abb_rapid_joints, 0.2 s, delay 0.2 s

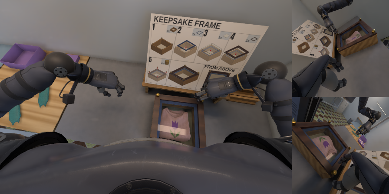R joints -12 51 12 127 90 -90 -69, 326 -278 923, 13 2 -99, -9 100 1, 55, tips 15 12 124, 23 81 125, 6 82 125, -10 40 66, -21 39 59. L joints 32 62 -44 136 80 -66 -21, 333 143 951, -1 0 -100, -15 99 0, 28, tips 15 -25 125, 23 -68 126, 6 -68 126, -10 -41 66, -21 -39 60. Torso joints 730. Base. Head 0 66. Camera 110 0 1418, 41 0 -91, 0 -100 0
T_ROB_R: MoveAbsJ [-12.1,50.8,11.8,127.1,89.6,-89.9,-69.2], vmax, fine, tool0;
T_ROB_R: g_MoveTo 55.2;
T_ROB_R: Set_thumb [15.3,11.8,124.3];
T_ROB_R: Set_index [23.3,81.4,125.4];
T_ROB_R: Set_middle [6.3,82.5,125.2];
T_ROB_R: Set_ring [-10.0,40.1,66.2];
T_ROB_R: Set_little [-21.4,39.2,59.2];
T_ROB_L: MoveAbsJ [32.0,61.6,-44.3,136.0,80.2,-66.3,-21.2], vmax, fine, tool0;
T_ROB_L: g_MoveTo 27.7;
T_ROB_L: Set_thumb [15.4,-25.4,124.5];
T_ROB_L: Set_index [23.4,-68.1,125.9];
T_ROB_L: Set_middle [6.4,-68.1,125.6];
T_ROB_L: Set_ring [-9.9,-40.5,65.8];
T_ROB_L: Set_little [-21.1,-38.8,59.8];
Set_torso [729.6];
Set_base [0.0,0.0,0.0];
Set_head [-0.1,65.9];

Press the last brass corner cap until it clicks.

T_ROB_R: MoveAbsJ [-7.7,52.2,7.4,124.5,91.0,-92.0,-65.7], vmax, fine, tool0;
T_ROB_R: g_MoveTo 41.8;
T_ROB_R: Set_thumb [15.3,18.2,124.3];
T_ROB_R: Set_index [23.3,73.3,125.4];
T_ROB_R: Set_middle [6.3,74.4,125.3];
T_ROB_R: Set_ring [-10.1,40.4,66.2];
T_ROB_R: Set_little [-21.1,39.1,59.1];
T_ROB_L: g_MoveTo 28.4;
T_ROB_L: Set_thumb [15.5,-25.3,124.5];
T_ROB_L: Set_index [23.8,-68.6,125.9];
T_ROB_L: Set_middle [6.4,-68.9,125.6];
T_ROB_L: Set_ring [-9.9,-40.6,65.0];
T_ROB_L: Set_little [-20.9,-38.7,59.8];
Set_head [0.0,65.9];
